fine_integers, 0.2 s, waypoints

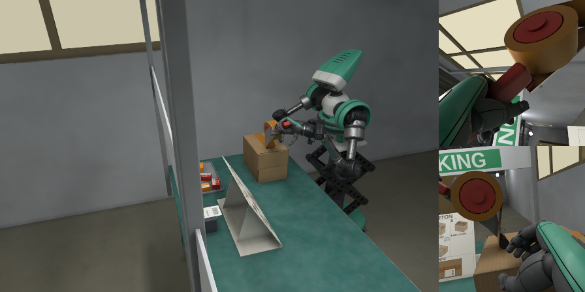R 423 151 211, 60 59 -53, 80 -40 46, 34, tips 15 22 124, 21 71 126, 4 71 125, -12 72 121, -27 75 109. L 570 328 365, 96 6 -26, -19 85 -49, 0, tips 39 -55 121, 20 -36 95, 7 -29 77, -8 -25 74, -18 -27 80. Base. Camera 1067 1690 1021, -14 -88 -45, -98 18 -5
42287,15087,21066,-20810,-16692,-14649,3407,1508,2234,12435,2087,7147,12583,370,7135,12488,-1248,7183,12147,-2694,7510,10929,56963,32772,36474,-5455,17670,-3267,0,3880,-5469,12060,1952,-3596,9474,655,-2950,7651,-815,-2500,7433,-1805,-2676,7987,0,0,0

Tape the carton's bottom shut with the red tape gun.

42369,15110,20890,-20812,-16638,-14605,3418,1449,2218,12435,2085,7145,12584,368,7138,12484,-1251,7170,12147,-2883,7122,10829,56907,36411,34586,-5954,17546,-3774,0,3250,-6014,11926,1843,-2850,8807,629,-3028,7607,-887,-2655,7279,-1501,-2684,7853,-7,1,1
